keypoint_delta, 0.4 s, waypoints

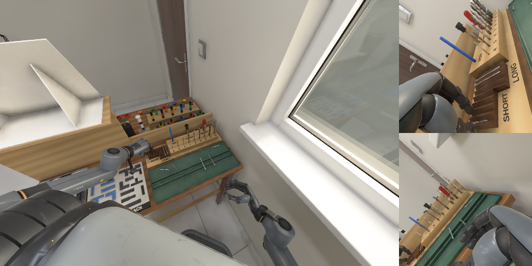R 126 608 209, -95 17 26, 29 16 94, 30, tips 17 23 123, 26 70 125, 6 70 124, -15 70 121. L -293 628 425, -6 93 35, -56 26 -79, 4, tips 17 -32 124, 25 -62 126, 6 -43 74, -13 -40 65. Base. Head 20 48. Camera 665, 0 74 67, 100 0 0

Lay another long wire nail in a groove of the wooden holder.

R500499500498501495501503504t500500500i500500500m500500500r500501500 L507494499502499504497501497t500499500i500502499m500500500r500500500 B500500500
